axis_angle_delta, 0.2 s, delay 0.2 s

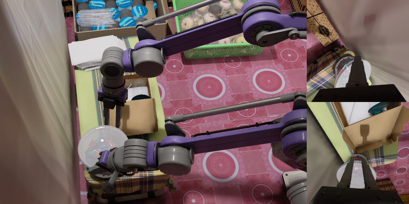R 672 -253 329, 9 19 -98, -91 42 0, 24. L 746 -96 331, 50 -31 -81, 76 -30 58, 0. Camera 692 571 1619, -10 -56 -82, -99 16 1

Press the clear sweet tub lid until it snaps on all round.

right position: -0.5 -0.9 0.3; rotation: 0.88 -0.37 -0.31 0.2; gripper: 2.4
left position: 0.4 1.0 0.3; rotation: -0.89 0.27 -0.37 0.2
